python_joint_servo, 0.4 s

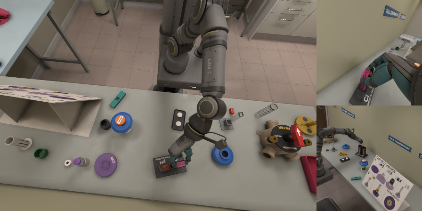R joints -35 22 -31 93 -34 37 115, 615 20 170, 52 21 -83, 33 -94 -3, 14, tips 13 20 105, 13 56 106, 6 38 52. Torso joints 499. Base. Camera 645 -67 680, -42 -2 -91, -10 99 3
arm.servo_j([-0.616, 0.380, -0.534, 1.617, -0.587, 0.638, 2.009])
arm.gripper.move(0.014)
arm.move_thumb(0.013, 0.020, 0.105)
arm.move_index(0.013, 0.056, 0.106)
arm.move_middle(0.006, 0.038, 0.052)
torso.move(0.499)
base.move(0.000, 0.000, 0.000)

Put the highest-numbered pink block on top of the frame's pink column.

arm.servo_j([-0.631, 0.410, -0.517, 1.632, -0.647, 0.649, 2.132])
arm.gripper.move(0.000)
arm.move_thumb(0.014, 0.034, 0.101)
arm.move_index(0.015, 0.042, 0.102)
